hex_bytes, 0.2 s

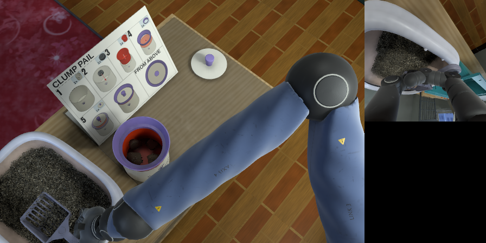R -291 993 90, -56 83 -1, -4 -5 -100, 0, tips 0 -2 164, 15 -22 122, -15 32 178. Base. Camera 1173, 0 92 40, 100 0 0

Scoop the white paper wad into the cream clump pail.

8B86A97638007FD800FFF8008008008007D87C8800800800801810804
